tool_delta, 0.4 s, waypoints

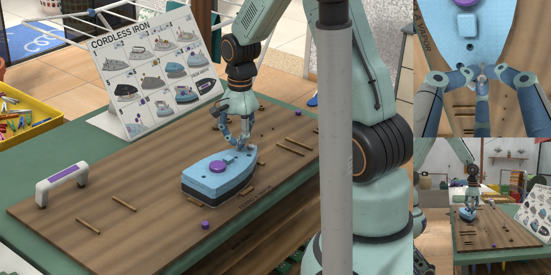R 81 811 1376, 1 100 -1, -28 2 96, 7, tips 0 -11 146, 10 5 146, -10 6 146. Base. Camera 912, 0 50 86, 100 0 0

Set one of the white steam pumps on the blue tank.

R500500500500500500502t500498500i502502500m498501500 B500500500
